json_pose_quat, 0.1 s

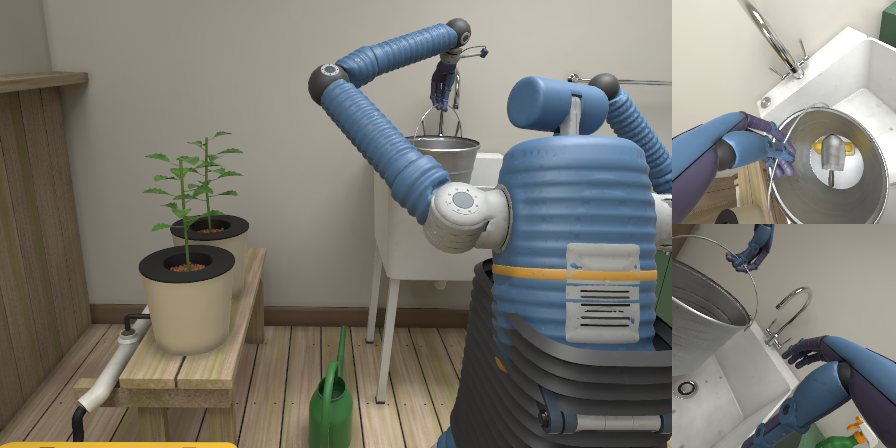R 675 -180 1018, 35 20 -92, 80 44 40, 116, tips 15 -27 139, 23 111 142, 6 111 142, -11 112 137. L 719 132 1086, -23 -4 -97, -95 -20 24, 0, tips 16 -56 140, 23 -62 140, 5 -40 142, -10 -46 137. Camera -955 563 1244, 94 -4 -33, -3 -100 3
{"right": {"position": [0.675, -0.180, 1.018], "rotation": [0.102, 0.499, 0.842, 0.177], "gripper": 0.116, "thumb": [0.015, -0.027, 0.139], "index": [0.023, 0.111, 0.142], "middle": [0.006, 0.111, 0.142], "ring": [-0.011, 0.112, 0.137]}, "left": {"position": [0.719, 0.132, 1.086], "rotation": [0.091, 0.770, -0.627, -0.078], "gripper": 0.000, "thumb": [0.016, -0.056, 0.140], "index": [0.023, -0.062, 0.140], "middle": [0.005, -0.040, 0.142], "ring": [-0.010, -0.046, 0.137]}}

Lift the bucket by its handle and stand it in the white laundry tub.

{"right": {"position": [0.675, -0.180, 1.019], "rotation": [0.103, 0.499, 0.842, 0.177]}, "left": {"position": [0.719, 0.133, 1.035], "rotation": [0.090, 0.773, -0.624, -0.072], "thumb": [0.020, -0.088, 0.127], "index": [0.021, -0.039, 0.132], "middle": [0.005, -0.032, 0.137], "ring": [-0.010, -0.043, 0.136]}}
